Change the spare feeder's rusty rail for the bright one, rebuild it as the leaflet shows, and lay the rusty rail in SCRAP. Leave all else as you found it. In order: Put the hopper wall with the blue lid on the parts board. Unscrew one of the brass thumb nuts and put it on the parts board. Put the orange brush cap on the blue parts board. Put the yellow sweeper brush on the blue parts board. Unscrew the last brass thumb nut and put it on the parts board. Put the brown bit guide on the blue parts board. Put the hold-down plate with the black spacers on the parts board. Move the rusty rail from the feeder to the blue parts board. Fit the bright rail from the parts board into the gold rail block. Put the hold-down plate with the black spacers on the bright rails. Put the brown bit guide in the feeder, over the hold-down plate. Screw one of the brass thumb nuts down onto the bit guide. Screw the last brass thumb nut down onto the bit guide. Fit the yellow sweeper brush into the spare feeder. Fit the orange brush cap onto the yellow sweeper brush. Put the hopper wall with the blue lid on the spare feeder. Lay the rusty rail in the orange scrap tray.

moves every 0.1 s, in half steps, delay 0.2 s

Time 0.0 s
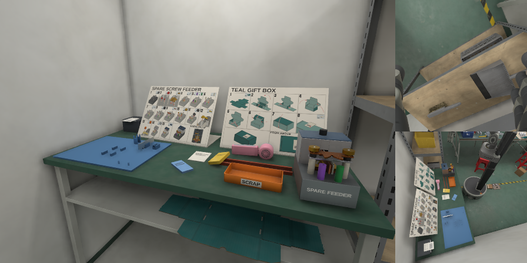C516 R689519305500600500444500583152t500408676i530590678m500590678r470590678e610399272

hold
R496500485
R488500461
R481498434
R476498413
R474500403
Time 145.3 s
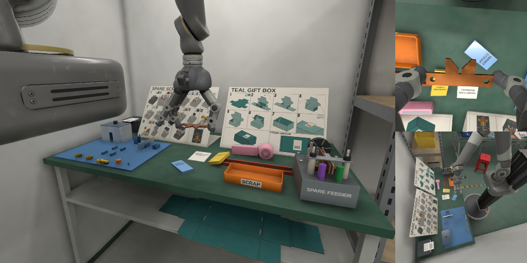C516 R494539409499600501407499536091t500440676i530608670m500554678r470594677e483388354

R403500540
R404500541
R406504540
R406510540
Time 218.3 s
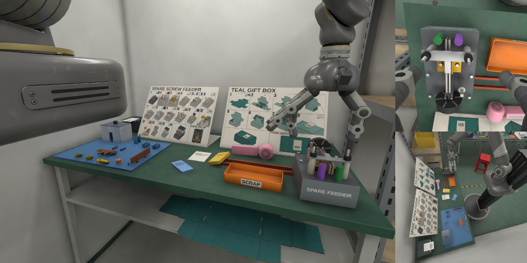C516 R577538376500600500406500534110t500432676i530624657m500565678r470625657e517407327

R400500540
R399500541
R397498540
R397498540
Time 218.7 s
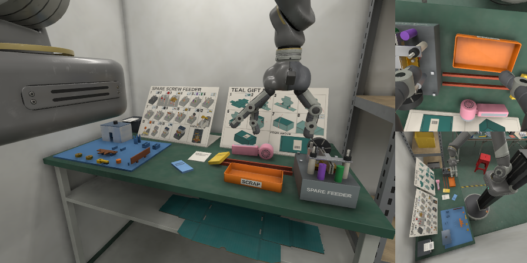C516 R552538387500600500406501534110t500432676i530624657m500565678r470625657e506397335

R399500541
R399500541
R399500541
R399500541
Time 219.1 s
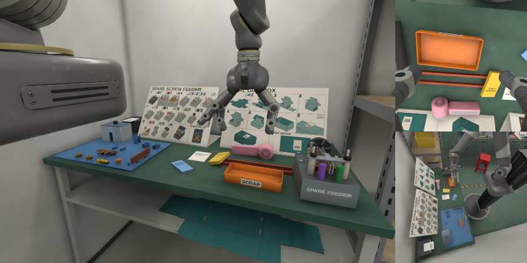C516 R529538396500600500406500534110t500432676i530624657m500565678r470625657e497392342

R399500541500502500500
R400500540
R399500538
R399500541
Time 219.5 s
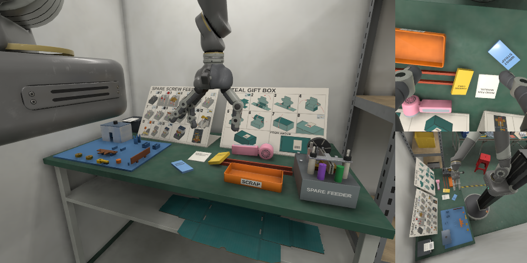C516 R507538406501600500406501535110t500432676i530625657m500565678r470625657e488389351

R399500541
R399500541
R400500540
R400500540
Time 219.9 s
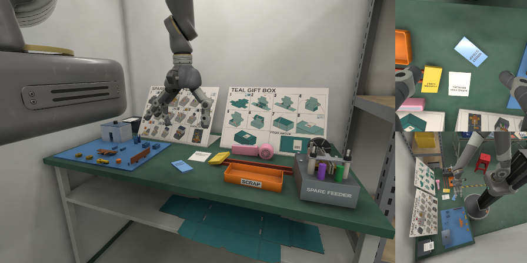C516 R487538414501600500406501535110t500432676i530625657m500565678r470625657e482388357

R400506540
R402514538500500503500
R404526538e477524553
R407536538
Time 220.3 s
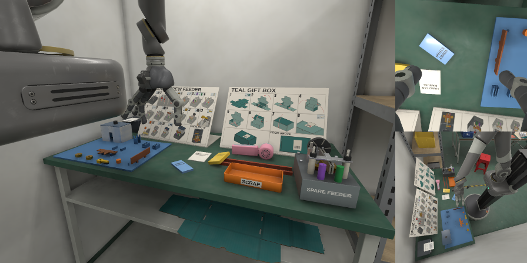C516 R465538423501600500406501535110t500432676i530625657m500565678r470625657e473389366

R409544537
R410546535
R410548535
R410548535503500503500
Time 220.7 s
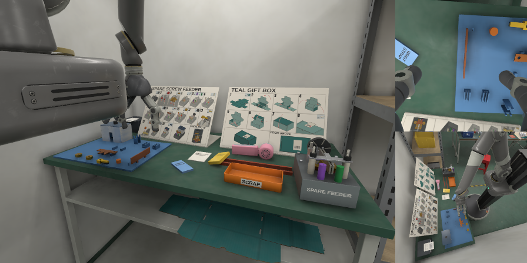C516 R441547433500600499407500536110t500432676i530625657m500565678r470625657e463399383

R411548537
R413548535
R414548534
R418544532
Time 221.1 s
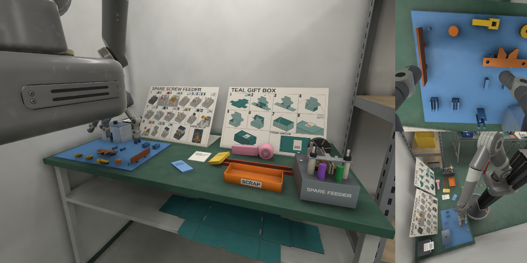C516 R423557440499600499407499536110t500432676i530625657m500565678r470625657e455407393

R437532525
R459522516
R482510507
hold
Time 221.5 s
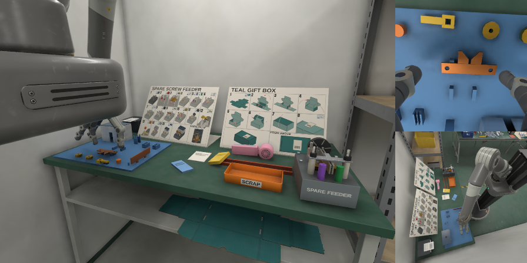C516 R406567447499600499407500536110t500432676i530625657m500565678r470625657e443418402

hold
hold
R500518503
R500534503
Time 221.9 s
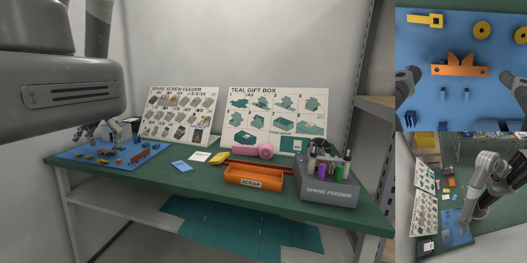C516 R404568448499600500407499536110t500432676i530625657m500565678r470625657e441419403

R499534501
R500524500
R501512499501502501500
hold
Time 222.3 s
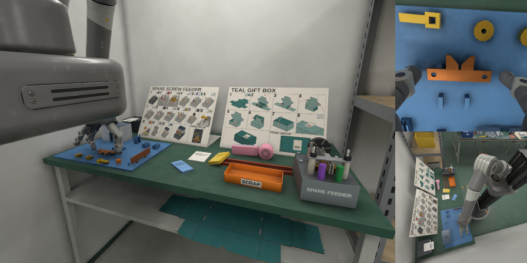C516 R404574449499600500407499536110t500432676i530625657m500565678r470625657e440423405

hold
hold
Rt500504500m500496500
Rt500505500m500495500
hold
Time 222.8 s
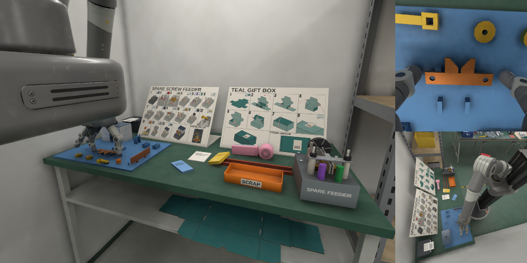C516 R404575449498600500407498537110t500432676i530625657m500565678r470625657e440424406

Rt500503500m500495500
Rt500502500m500495500
Rt500502500m500495500
Rt500503500m500495500
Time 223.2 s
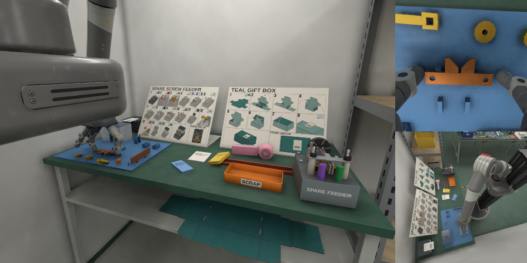C516 R404575449498600500407498536101t500436676i530625657m500560678r470625657e440424406

Rt500504500m500495500
Rt500504500m500495500
Rt500501500m500497500
Rt500504501i500496504m500492500r500497502
Rt500508500i500493506m500488499r500493506
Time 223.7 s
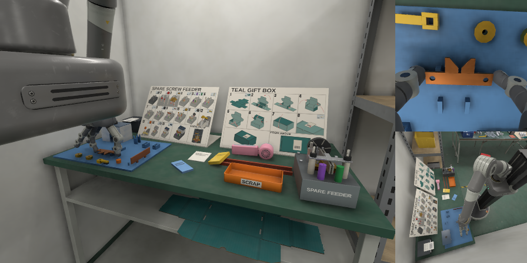C516 R404575449498600500407498536093t500438676i530625657m500555678r470625657e440424406

R500498500i500493506m500488499r500492506
R500486500t500510500i500492506m500486499r500492506
R500472500i500492506r500492506
R501456499500500497500i500492506r500492505
R508444497i500492505r500492505
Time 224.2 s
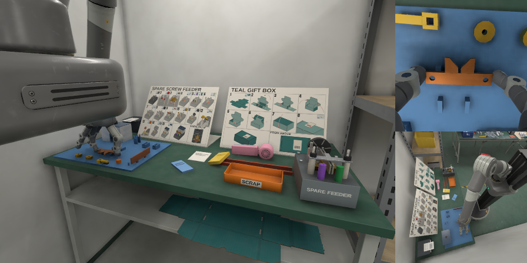C516 R404574449498600500407498536091t500439676i530617663m500554678r470616664e440423405

R529442487i500492505r500492505
R558446475499498499500i500492505r500492505
R580452469i500492505r500492505
R590458465i500493504r500491504
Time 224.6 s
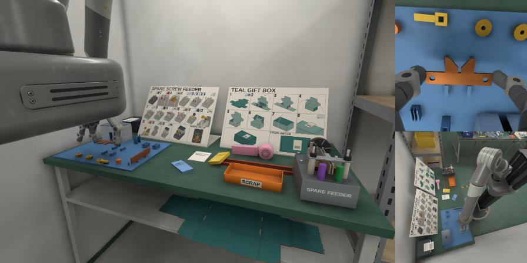C516 R408562447500600501407500536091t500439676i530606670m500554678r470606670e445412398

R593462462
R593462462r500495502
R593460462
R593460462
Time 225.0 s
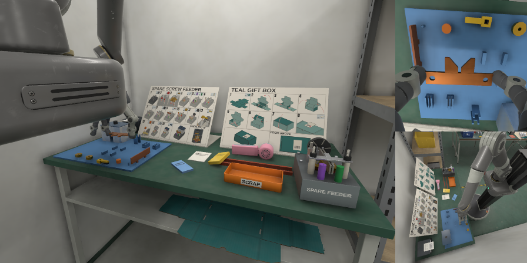C516 R425553440500600501407500535091t500439676i530599675m500554678r470597675e455403390

R593464462
R593468462
R593476462
R596484462
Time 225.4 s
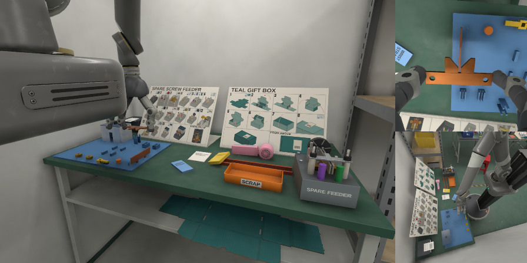C516 R449544430500600501407500535091t500439676i530599675m500554678r470595676e468393374

R597490460
R598496459
R598498459
R597498460
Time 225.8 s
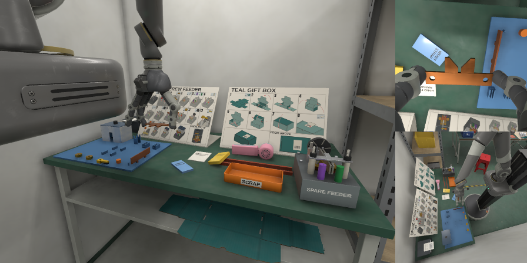C516 R470540421500600500406500535091t500439676i530599675m500554678r470595676e477390363

R598496459
R600496460499498499500
R600498460e545506460
R598498459
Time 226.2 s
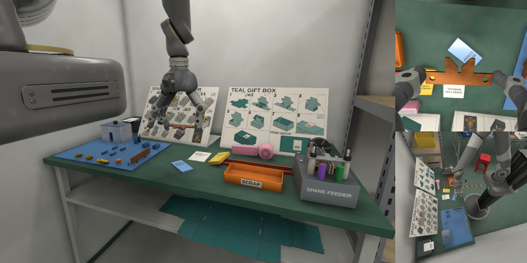C516 R492540411500600500406500535091t500439676i530599675m500554678r470595676e486389354

R598498459
R598498459
R600498460
R600498460
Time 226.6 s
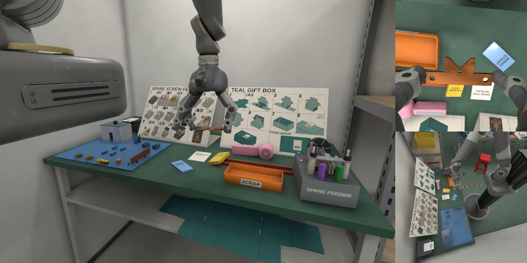C516 R514540402500600500406500534091t500439676i530599675m500554678r470595676e495391345

R598496459
R596496459500500500500
R597498460
R600498460
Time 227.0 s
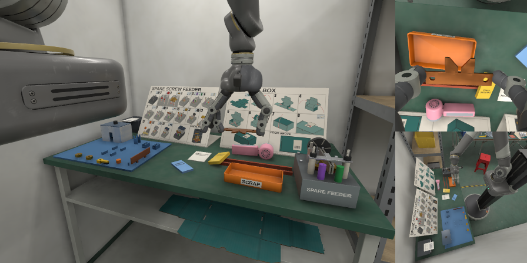C516 R533539394500600500406500534091t500439676i530599675m500554678r470595676e501394339

R600496460
R597498460
R597500460
R596500459
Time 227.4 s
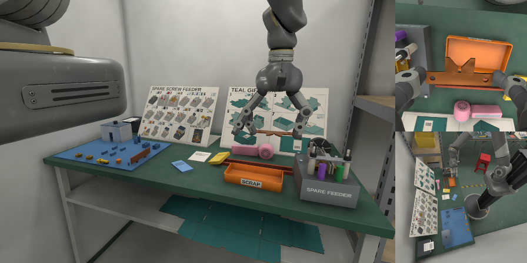C516 R558538383499600500406499534091t500439676i530599675m500554678r470595676e511401331

R587500462
R573502471
R553504479
R535502487
